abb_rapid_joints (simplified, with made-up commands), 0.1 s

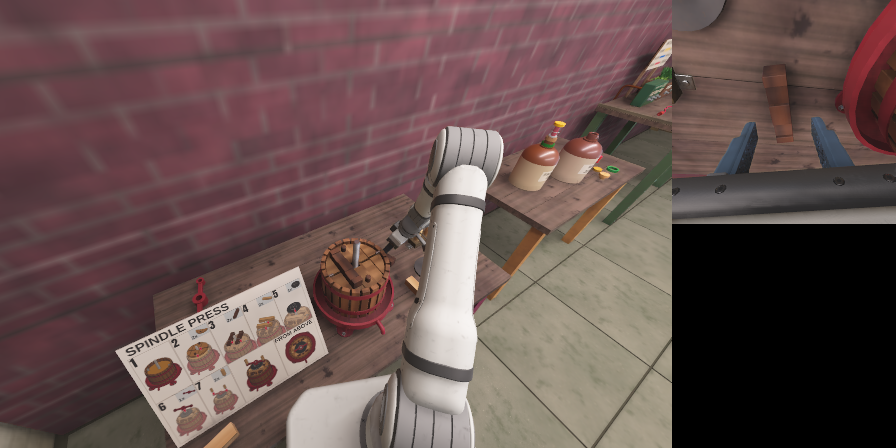R joints 24 46 104 45 25 82, 612 -168 107, 29 20 -93, -57 82 0, 55. Torso joints 537. Base. Camera 6 137 833, 72 -11 -69, -15 -99 0
MoveAbsJ [23.6,46.0,104.2,45.0,25.3,81.6], v10, fine, tool0;
g_MoveTo 55.1;
Set_torso [536.6];
Set_base [0.0,0.0,0.0];

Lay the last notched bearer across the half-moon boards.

MoveAbsJ [23.4,50.9,101.4,50.4,24.3,75.1], v300, fine, tool0;
